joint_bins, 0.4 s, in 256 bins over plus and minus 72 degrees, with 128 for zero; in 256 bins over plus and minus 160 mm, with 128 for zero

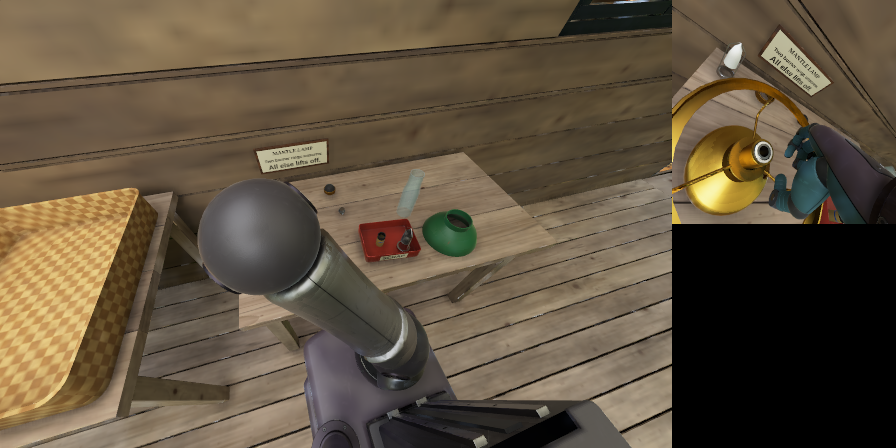R joints -63 30 -39 106 -27 35 73, 506 165 142, -6 -13 -99, 92 -39 0, 14, tips 18 26 106, 17 68 108, 7 43 74, -10 40 66, -22 40 58. Torso joints 591. Base. Head -17 52. Camera 14 133 729, 59 -18 -79, -29 -96 0

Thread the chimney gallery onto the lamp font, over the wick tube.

130 118 129 119 130 141 116 39 128 128 128 128 128 128 128 128 128 128 128 128 128 127 129 128 128 128 128 128 128
